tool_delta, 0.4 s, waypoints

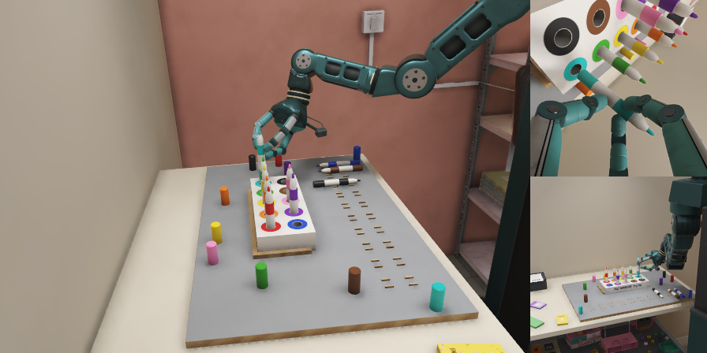R -21 351 947, -57 46 -68, -28 -89 -36, 20, tips 0 -24 152, 14 8 154, -13 7 153. Camera 498, -2 41 91, 100 6 0

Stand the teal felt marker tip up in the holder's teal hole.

R500498502500499501485i487492493m513493493
